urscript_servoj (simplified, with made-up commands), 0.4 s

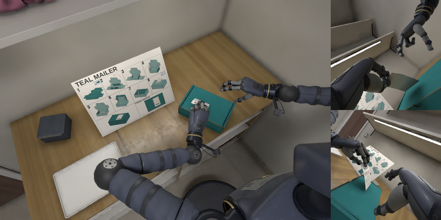R joints 84 78 -98 129 28 -5 53, 485 -149 162, 43 48 -77, 51 57 64, 88, tips 15 -5 124, 24 98 125, 6 98 125, -9 40 66, -21 39 59. L joints 81 41 -117 133 132 70 -81, 485 8 160, 83 -37 -42, -25 43 -87, 0, tips 15 -42 124, 23 -53 126, 6 -53 125, -10 -43 56, -22 -42 51. Torso joints 672. Base. Camera 146 311 870, 47 -19 -86, -39 -92 -1
right: servoj([1.4687, 1.3555, -1.7093, 2.2602, 0.4842, -0.0941, 0.9277])
right: rq_move(21)
right: set_thumb([0.015, -0.005, 0.124])
right: set_index([0.024, 0.098, 0.125])
right: set_middle([0.006, 0.098, 0.125])
right: set_ring([-0.009, 0.040, 0.066])
right: set_little([-0.021, 0.039, 0.059])
left: servoj([1.4196, 0.7121, -2.0422, 2.3128, 2.3099, 1.2132, -1.4105])
left: rq_move(255)
left: set_thumb([0.015, -0.042, 0.124])
left: set_index([0.023, -0.053, 0.126])
left: set_middle([0.006, -0.053, 0.125])
left: set_ring([-0.010, -0.043, 0.056])
left: set_little([-0.022, -0.042, 0.051])
set_torso([0.672])
set_base([0.000, 0.000, 0.0000])

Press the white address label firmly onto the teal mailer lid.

right: servoj([1.4677, 1.3541, -1.7066, 2.2626, 0.4832, -0.0977, 0.9292])
right: set_ring([-0.009, 0.040, 0.065])
right: set_little([-0.022, 0.039, 0.059])
left: servoj([1.3932, 0.5222, -1.9805, 2.2058, 2.3764, 1.1950, -1.4536])
left: set_thumb([0.017, -0.052, 0.121])
left: set_index([0.022, -0.048, 0.124])
left: set_middle([0.005, -0.048, 0.122])
left: set_ring([-0.010, -0.044, 0.055])
left: set_little([-0.021, -0.041, 0.051])
set_base([0.000, 0.000, -0.0002])
